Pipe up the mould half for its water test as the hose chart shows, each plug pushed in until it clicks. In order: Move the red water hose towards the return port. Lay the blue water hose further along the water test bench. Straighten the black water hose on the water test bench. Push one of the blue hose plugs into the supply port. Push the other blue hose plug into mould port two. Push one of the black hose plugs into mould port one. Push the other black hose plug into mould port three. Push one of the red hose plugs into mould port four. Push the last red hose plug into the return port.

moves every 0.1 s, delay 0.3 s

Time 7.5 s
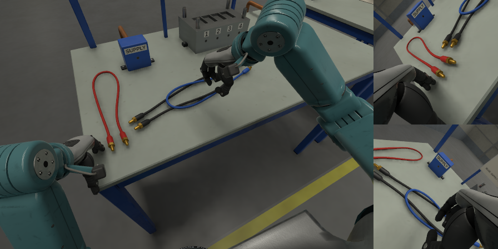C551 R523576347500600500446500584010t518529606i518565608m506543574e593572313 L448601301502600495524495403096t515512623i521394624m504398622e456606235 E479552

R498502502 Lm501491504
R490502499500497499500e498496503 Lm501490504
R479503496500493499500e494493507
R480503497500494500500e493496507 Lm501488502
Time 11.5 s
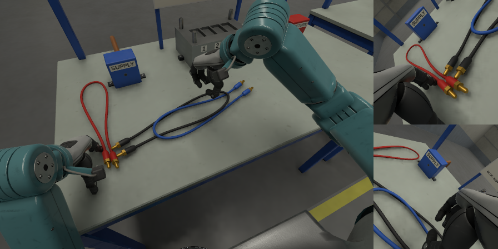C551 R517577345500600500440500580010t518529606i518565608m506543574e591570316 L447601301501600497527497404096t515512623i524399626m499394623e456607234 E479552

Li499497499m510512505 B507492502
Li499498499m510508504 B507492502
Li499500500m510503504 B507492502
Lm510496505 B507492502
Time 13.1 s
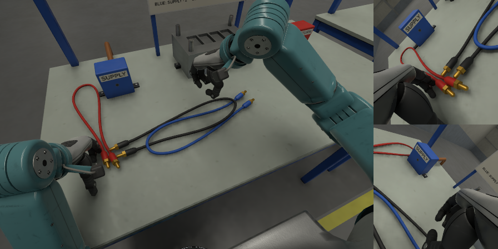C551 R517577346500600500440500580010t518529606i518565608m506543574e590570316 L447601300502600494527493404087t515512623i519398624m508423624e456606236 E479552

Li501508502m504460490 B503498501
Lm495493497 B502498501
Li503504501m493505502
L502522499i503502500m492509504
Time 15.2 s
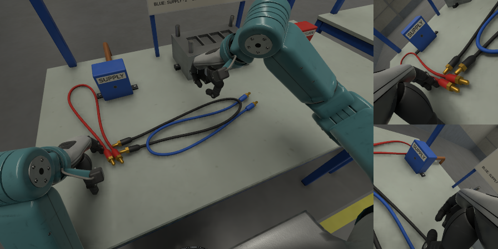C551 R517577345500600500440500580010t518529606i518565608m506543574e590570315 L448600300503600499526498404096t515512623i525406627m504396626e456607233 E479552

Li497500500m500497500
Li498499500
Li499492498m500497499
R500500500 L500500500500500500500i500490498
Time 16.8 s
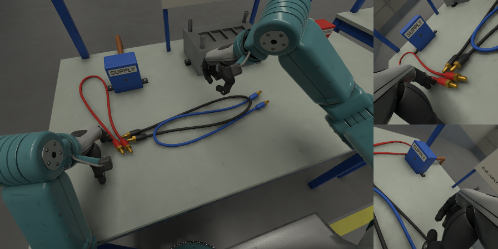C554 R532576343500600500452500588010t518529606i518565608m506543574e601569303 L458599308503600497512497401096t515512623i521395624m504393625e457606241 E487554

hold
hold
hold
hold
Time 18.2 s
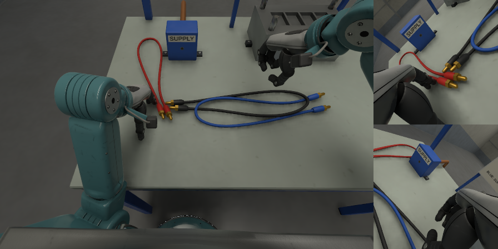C559 R551576336500600500467500594010t518529606i518565608m506543574e609569283 L477598319502600496487497401096t515512623i522395624m504393625e460604254 E501559

R452505510501484501500
R452505510500483501500 Li500497499
R452506510500483500500
R452505510501484500500
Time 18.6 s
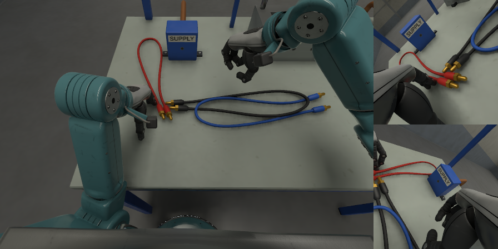C559 R530578341501600500446500584010t518529606i518565608m506543574e595569292 L477598319502600496487497401096t515512623i521398625m504393625e460604254 E501559

R452505510501484501500
R452506510500484501500
R453506510500484501500
R453505510501484501500
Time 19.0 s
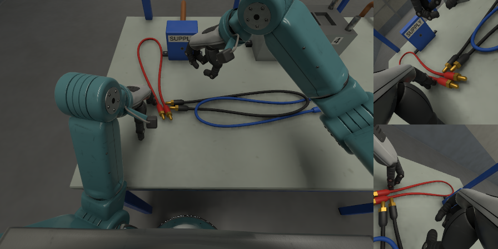C559 R509581345501600500427501568010t518529606i518565608m506543574e580567299 L477598319502600496487497401096t515512623i521397625m504393625e460604254 E501559

R452505511501484501500
R453505510500484500500e463476508
R462505508500487500500e472474506
R474503506501491501500e480479504
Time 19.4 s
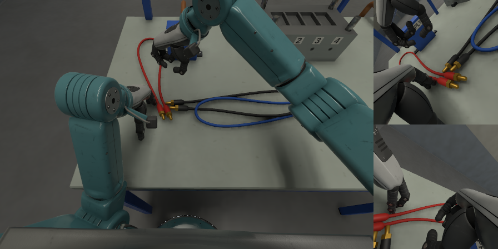C559 R489583349500600500412500548010t518529606i518565608m506543574e562562303 L477598319502600496487497401096t515512623i521397625m504393625e460604254 E501559

R487501503
hold
R500500501
hold
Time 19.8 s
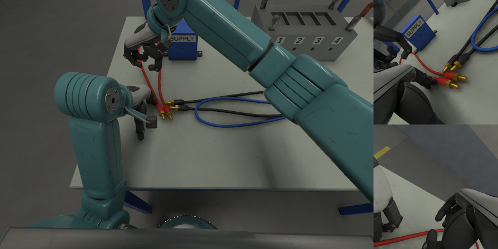C559 R474585352501600500405501532010t518529606i518565608m506543574e552553305 L477598319502600496487497401096t515512623i521396625m504393625e460604254 E501559

hold
hold
hold
hold
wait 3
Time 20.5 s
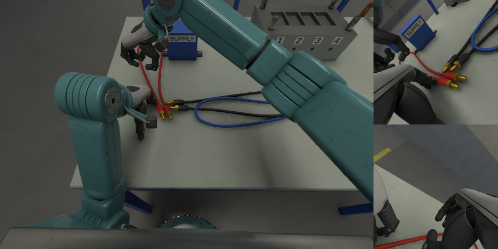C559 R474585352500600500405500532010t518529606i518565608m506543574e552553305 L477598319502600496487497401096t515512623i521396625m504393625e460604254 E501559

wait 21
L495489498504500499500e491501503
L489478495508501499500e486501506
L486477495508502499500e503499502
L491487498e512498499
L497496500501500500500e507499499
hold
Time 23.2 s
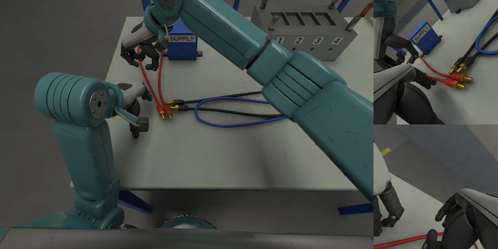C559 R474585352500600500405500532010t518529606i518565608m506543574e553553305 L474591318504600505486506401096t515512623i521396625m504393625e458604256 E501559

hold
hold
hold
hold
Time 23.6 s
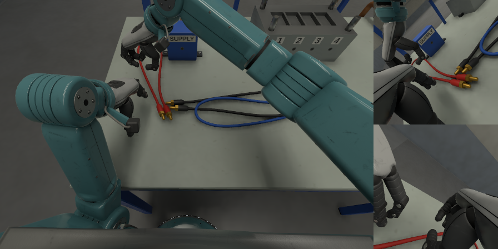C559 R474585352500600500405500532010t518529606i518565608m506543574e552553305 L473590318504600506486507401096t515512623i521396625m504393625e460604255 E501559

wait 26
R500496500 L500497500
R500488500e494494495 L500489499e499490500
R500480499e490487490 L500480499501500500500e497481498
R499474498e489480489 L500475499e497476499
R500474499e490479491 L500475500e498476502
R500479501e492479492 L500478501e498477500
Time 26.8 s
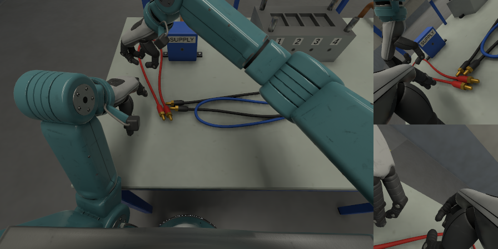C559 R474583354500600500405500532010t518529606i518565608m506543574e550554304 L473589320504600507486507401096t515512623i521396625m504393625e459604257 E501559

R500482501e492479492 L500480500e498478498
R500481500e492479492 L500481500e498478497
R500483500e492480491 L500483500e497479496
R500490501e492483491 L500489501499500500500e495482491
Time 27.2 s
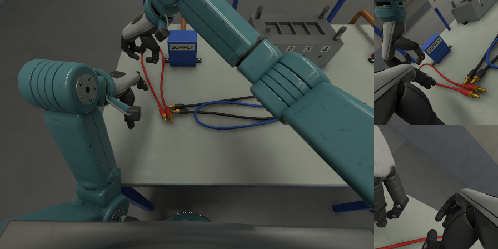C559 R474583358500600500405500532010t518529606i518565608m506543574e546554304 L473588324503600507486507401096t515512623i521396625m504393625e458603262 E501559

Re493492494 Le496490494
hold
L500501500
hold
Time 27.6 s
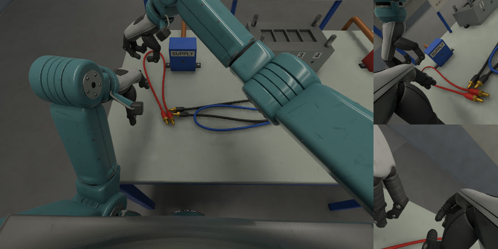C559 R474585361500600500405500532010t518529606i518565608m506543574e543555304 L473591327503600506486506401096t515512623i521396625m504393625e457603262 E501559

hold
hold
hold
L499500501500501500500
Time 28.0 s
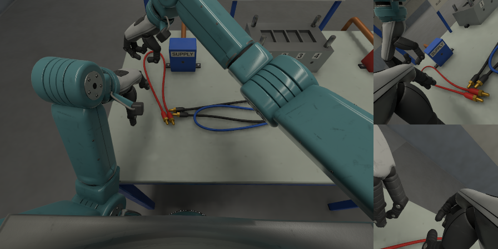C559 R474585361500600500405500532010t518529606i518565608m506543574e543555304 L473591327503600506486506401096t515512623i521396625m504393625e457603262 E501559

L498502503500503502500
L495505505499506504500e485500505
L492508508499510506500e476500508
L487511510498513507500e470499510
L482512512497515508500e464496512
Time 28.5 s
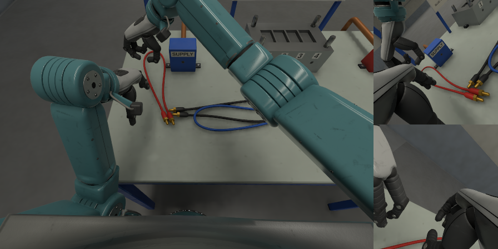C559 R474585361500600500405500532010t518529606i518565608m506543574e543555304 L472592327502600506482506402096t515512623i521396625m504393625e454603263 E501559

L477512513496516508500e458493514
R500500500 L470510513495517508500e453489514
L463508513494517507500e449484513
L456503512493516505500e446478511
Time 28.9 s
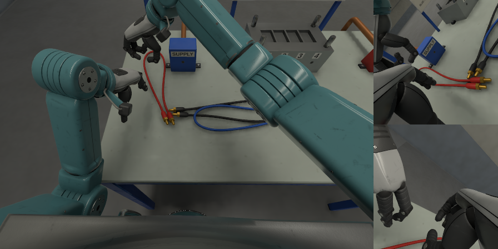C559 R474585361500600500405500532010t518529606i518565608m506543574e543555304 L466596332491600503463499407096t515512623i521396625m504393625e439602268 E501559

L451497510493515503500e445473509
L448489508494513501500e446469506
L446481505495511499500e448465502
L447474502496509496500e451462498
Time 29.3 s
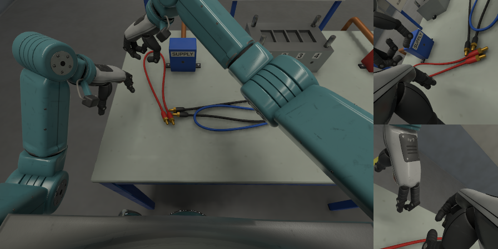C559 R474585361500600500405500532010t518529606i518565608m506543574e543555304 L448599337481598496442486420096t515512623i521396625m504393625e416593273 E501559

L450467499497507494500e456461495
L454463496499506493500e461461492
L458460494501505493500e466463489
L464459493502503493500e472466488
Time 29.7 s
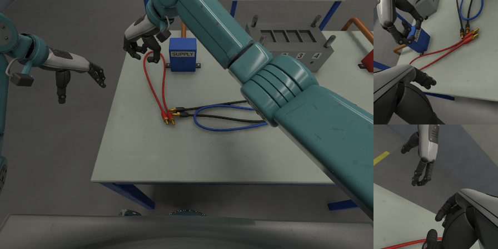C559 R474585361500600500405500532010t518529606i518565608m506543574e543555304 L425590338483598492429483431096t515512623i521396625m504393625e395577272 E501559

L470461493503502493500e478470488
L476467493504502494500e483475488
L483474494503501495500e488481490
L489482496502500497500e493487494
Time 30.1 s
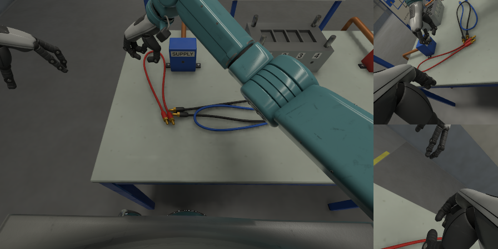C559 R474585361500600500405500532010t518529606i518565608m506543574e543555304 L408572336493600495424492436096t515512623i521396625m504393625e382561267 E501559

L494490498501500498500e496493496
Le499498499
L500500500500500500500
hold
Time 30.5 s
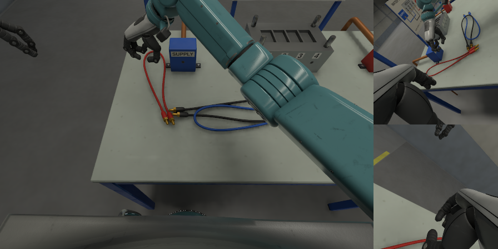C559 R474585361500600500405500532010t518529606i518565608m506543574e543555304 L402562334500600500423500437096t515512623i521396625m504393625e378555264 E501559

hold
hold
hold
hold
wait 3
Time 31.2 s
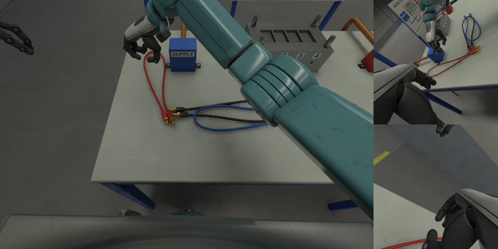C559 R474585361500600500405500532010t518529606i518565608m506543574e543555304 L402562334500600500423500437096t515512623i521396625m504393625e378556264 E501559

B501499500
B507491502
B516480504
B523472506
B523472506
B517479504
hold
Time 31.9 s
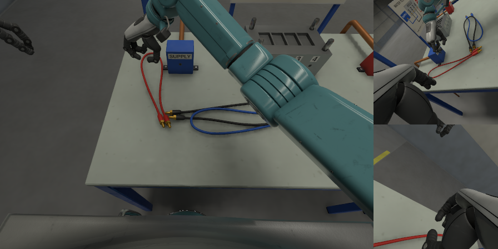C559 R474585361500600500405500532010t518529606i518565608m506543574e543555304 L402562334500600500423500437096t515512623i521396625m504393625e378556264 E501559

hold
hold
hold
hold
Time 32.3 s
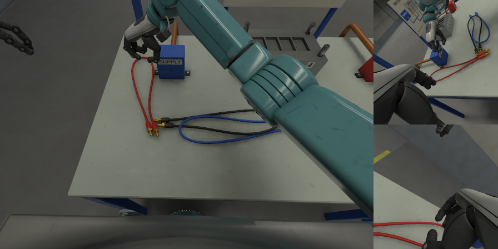C559 R474585361500600500405500532010t518529606i518565608m506543574e543555304 L402562334500600500423500437096t515512623i521396625m504393625e378556264 E501559

hold
hold
hold
R500502500 L500502500
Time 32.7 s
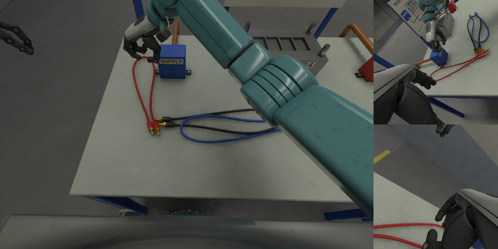C559 R474585361500600500405500532010t518529606i518565608m506543574e543555304 L402562334500600500423500437096t515512623i521396625m504393625e378556264 E501559

R500508500e498510500 L500508501e499506500
R500517501e498522501 L500516501e497513500
R500524501499500500500e498530502 L500523501499500500500e496519499
R500527501e499532502 L500527501e496521497
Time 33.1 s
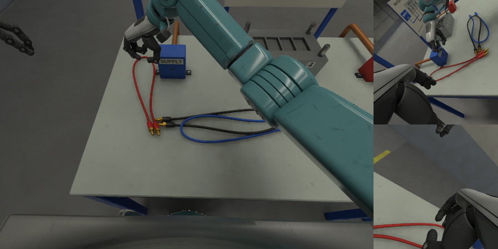C559 R474586360500600500405500532010t518529606i518565608m506543574e543556304 L401563334500600500423500437096t515512623i521396625m504393625e378556264 E501559

R500525500e500530503 L500525500e496520497
R500520500e501528504 L500520500e497519499
R500520500e501528504 L500519500e497519499
R500519500e500528504 L500519500e496518498
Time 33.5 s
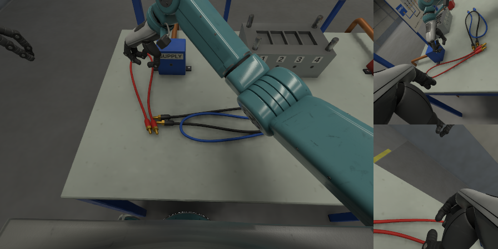C559 R474588357500600499405500532010t518529606i518565608m506543574e542560301 L402564330500600499423499437096t515512623i521396625m504393625e377555259 E501559

R500512499e500526505 L500513499e496515500
R500503499501500500500e500515504 L500505498501500500500
L500499499
hold
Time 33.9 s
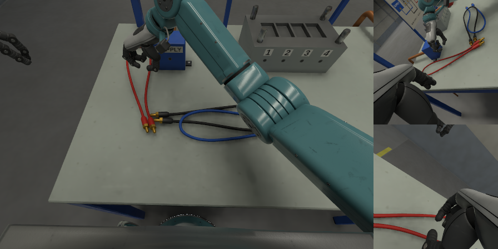C559 R474586353500600499405500532010t518529606i518565608m506543574e542562299 L402563326500600499423500437096t515512623i521396625m504393625e375553255 E501559

L500501500
hold
hold
hold
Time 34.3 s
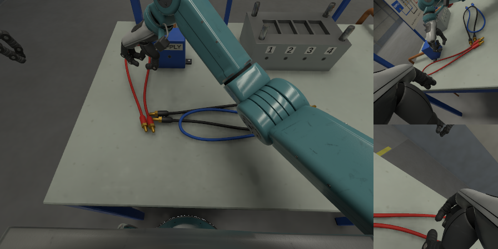C559 R474585353500600501405500532010t518529606i518565608m506543574e543562299 L401561326500600500423500437096t515512623i521396625m504393625e375553255 E501559

hold
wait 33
R499505501500496500500i500499500
R498510502500492500500e500495502
R497514502500489500500e500491504
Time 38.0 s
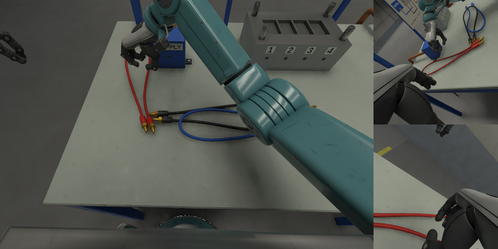C559 R474585352500600500405500532010t518529606i518565608m506543574e543562299 L401561326500600500423500437096t515512623i521396625m504393625e375553255 E501559

R497516503499487500500e498486505
R496518504499486500500e493482504
R496520504500486500500e488480503
R497522503500488500500e485481500
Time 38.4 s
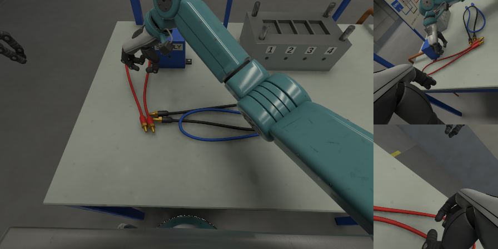C559 R473591353500600500401500517010t518529606i518564608m506543574e542559300 L401561326500600500423500437096t515512623i521396625m504393625e375553255 E501559

R498523502500492500500e483482498
R499521501500496500500e487488497
R500515501
R500509501
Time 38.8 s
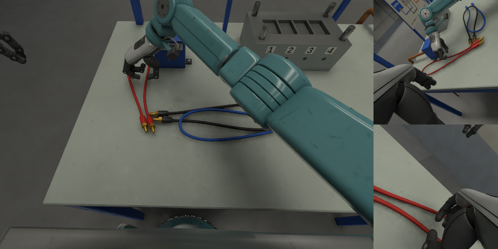C559 R471600355500600499400500500010t518529606i518564608m506543574e536550300 L401561325500600500423500437096t515512623i521396625m504393625e375553255 E501559

hold
hold
Ri500501501
Ri500502501
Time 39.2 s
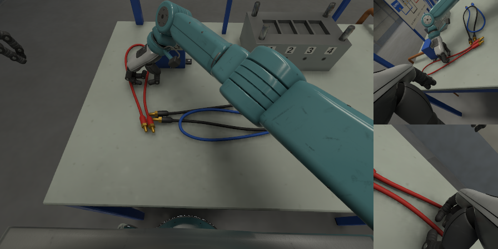C559 R471604355500600499400500499009t518529606i518564607m506543574e532547300 L401561326500600500423500437096t515512623i521396625m504393625e375553255 E501559

R501500500t499498500i499504501
R502497501501500500500t499499500i499502501
R501499501t500501500
R500503500i500499500
R500504500
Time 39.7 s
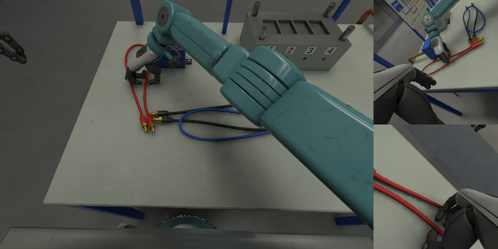C559 R471604355500600500400500499012t517528606i517566608m506543574e534549300 L401561326500600500423500437096t515512623i521396625m504393625e375553255 E501559

Ri500499500
R501503500
Rt500501500i500499500
Rt500503499i500496499m500500498
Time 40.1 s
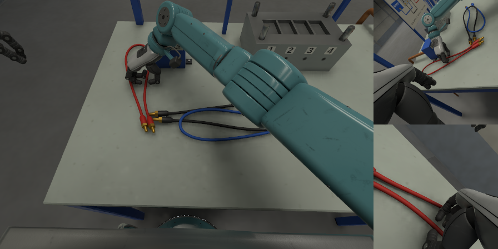C559 R471604355500600500400500499010t517530606i518565607m506543574e534549300 L401561326500600500423500437096t515512623i521396625m504393625e375553255 E501559

Rt501505498i501495498m500500497
Ri501495499m500500497
Rt500503499m500500497
Rt500502500i500498500m500500497
Rt500502500i500498500m500500497
Rt500502500i500497500m500500497
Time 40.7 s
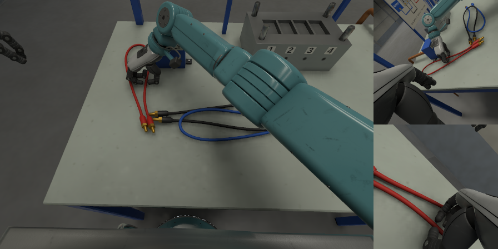C559 R471604355500600500400500499003t518534604i519560605m506543571e534549300 L401561326500600500423500437096t515512623i521396625m504393625e375553255 E501559

Rt500502500m500500497
Rt500503500i500497500m500500497
R500500500m500500497
Ri500497500m500501498
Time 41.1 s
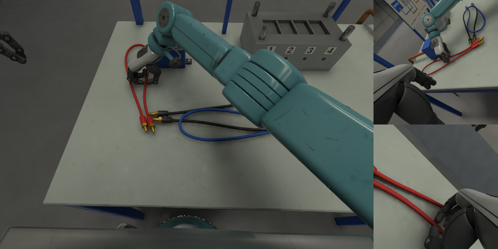C559 R471604355500600500400500499000t518537604i519558605m506543567e534549300 L401561326500600500423500437096t515512623i521396625m504393625e375553255 E501559

Rt500503499
Ri500497499m500501499
Rt500504499
hold
